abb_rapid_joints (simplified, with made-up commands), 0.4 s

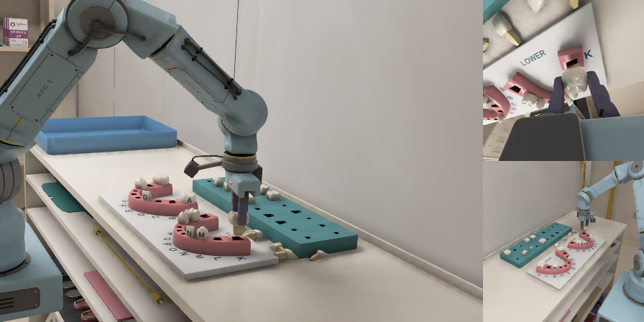R joints 57 35 44 106 -47 59 0, 495 -213 92, 0 0 -100, -25 -97 0, 32. Torso joints 495. Base. Camera -87 -1200 471, 50 84 -23, 87 -50 6
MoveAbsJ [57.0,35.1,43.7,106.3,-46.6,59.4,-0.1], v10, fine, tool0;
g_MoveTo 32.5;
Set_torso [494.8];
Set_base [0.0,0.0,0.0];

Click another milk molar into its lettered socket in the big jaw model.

MoveAbsJ [56.7,35.4,43.3,106.6,-46.7,58.8,0.6], v10, fine, tool0;
g_MoveTo 0.0;
Set_base [0.0,-0.1,0.0];
